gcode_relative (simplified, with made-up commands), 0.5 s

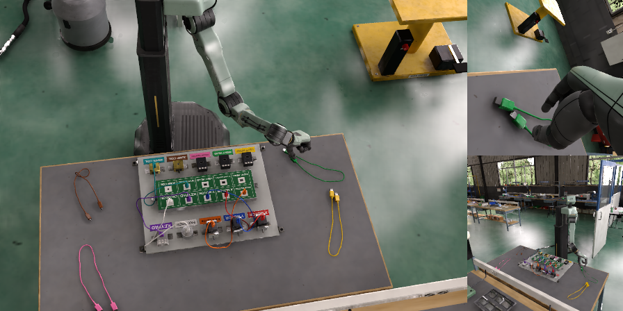R 528 -453 869, 22 -26 -94, 77 64 0, 16, tips 20 32 149, 20 81 150, 8 52 90, -14 48 79. Base. Camera 50 -1500 2754, 9 48 -87, 100 -4 8

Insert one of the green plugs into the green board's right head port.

G91 G1 X-3.9 Y0.2 Z-19.6 A-0.1 B0.2 C-0.9 S15.9
